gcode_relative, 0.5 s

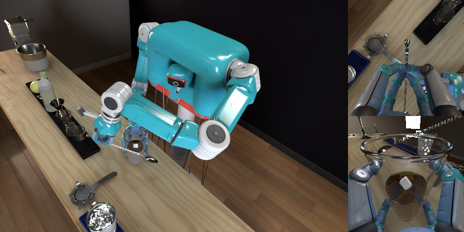R 400 78 1116, 58 79 -20, 49 -53 -69, 101, tips 0 -63 124, 61 0 123, 0 52 123, -50 0 123. L 522 58 1235, 18 -30 -94, -6 -95 29, 1, tips 0 7 121, 7 0 122, 0 -8 122, -8 0 122. Camera 751 577 1821, -57 -50 -65, -71 70 8

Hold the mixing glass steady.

T1 G91 G1 X0.0 Y0.0 Z0.0 A0.0 B0.0 C0.0 S86.1
T1 M100 (index) 0.1 0.0 -0.9
T1 M100 (ring) 0.1 0.0 0.0
T2 G91 G1 X-19.6 Y-1.4 Z96.3 A-14.5 B-10.1 C-3.5 S0.0
